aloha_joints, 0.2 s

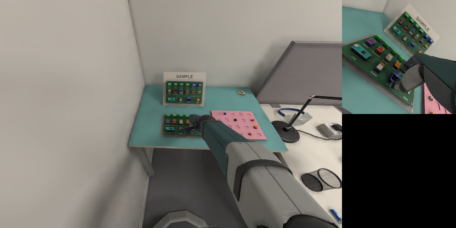R joints -84 28 99 15 3, 106 613 36, -3 2 -100, 15 99 2, 15, tips 16 26 125, 15 66 125, 7 45 64. Torso joints 477. Base. Head 83 49. Camera -51 250 605, 7 65 -76, 99 -11 0
[-1.468, 0.481, 1.731, 0.265, 0.055, 0.15, 0.016, 0.026, 0.125, 0.015, 0.066, 0.125, 0.007, 0.045, 0.064, 0.477, 0.000, 0.000, 0.000, 1.456, 0.861]

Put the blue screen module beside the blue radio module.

[-1.467, 0.481, 1.731, 0.265, 0.055, 0.15, 0.017, 0.025, 0.125, 0.015, 0.067, 0.125, 0.007, 0.045, 0.064, 0.477, 0.000, 0.000, 0.000, 1.458, 0.862]
